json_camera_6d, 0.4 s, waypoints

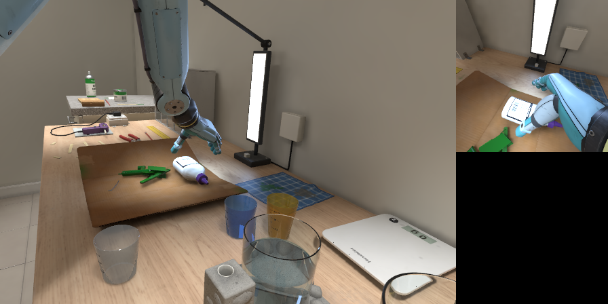R -99 -14 784, -32 66 68, 85 -12 52, 96, tips 15 -12 123, 21 106 124, 4 106 125, -13 107 122, -28 104 102. Camera 1133, 6 -95 -31
{"arm": {"position": [-0.099, -0.014, 0.784], "rotation": [-0.425, -0.740, 0.521, 0.847, -0.121, 0.518], "gripper": 0.096, "thumb": [0.015, -0.012, 0.123], "index": [0.021, 0.106, 0.124], "middle": [0.004, 0.106, 0.125], "ring": [-0.013, 0.107, 0.122], "little": [-0.028, 0.104, 0.102]}}

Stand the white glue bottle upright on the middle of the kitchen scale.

{"arm": {"position": [-0.105, 0.008, 0.796], "rotation": [-0.430, -0.731, 0.530, 0.846, -0.121, 0.520], "gripper": 0.096, "thumb": [0.015, -0.007, 0.124], "index": [0.021, 0.101, 0.125], "middle": [0.004, 0.101, 0.125], "ring": [-0.013, 0.102, 0.122], "little": [-0.028, 0.101, 0.104]}}
